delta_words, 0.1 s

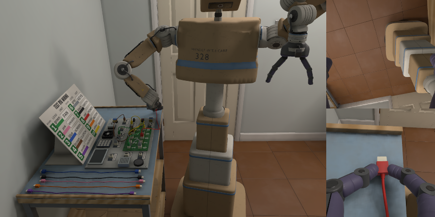R -84 741 1480, 3 65 76, 100 1 -4, 9, tips 0 -10 144, 0 15 146. L 467 356 912, 0 100 0, -96 0 27, 126, tips 0 75 146, 0 -74 147. Base. Camera 772, -2 45 89, 100 5 0

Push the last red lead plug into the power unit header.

R left 2 up 41 near 4 tipaway 0 close 8t500513494i500474488 B500500500
